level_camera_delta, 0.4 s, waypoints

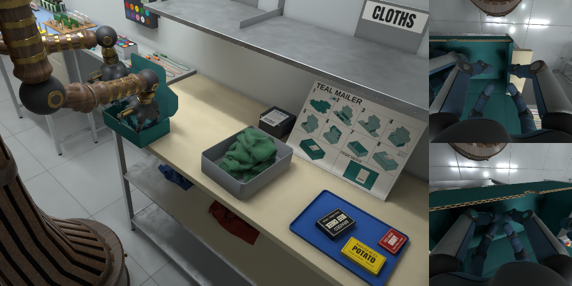R -287 847 1194, -24 93 28, -1 -29 96, 19, tips 0 -19 178, 20 0 179, 0 20 179, -20 0 179. L -379 767 1276, 4 100 5, -100 5 -7, 50, tips 0 34 179, 35 0 178, 0 -35 179, -35 0 179. Base. Camera 1733, 2 61 79, 100 -4 0

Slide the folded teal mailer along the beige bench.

R501507500501500500512t500488506i500500500m500500500r500500500 L505515496498500501499i500500500m500500500r501500500 B500500500
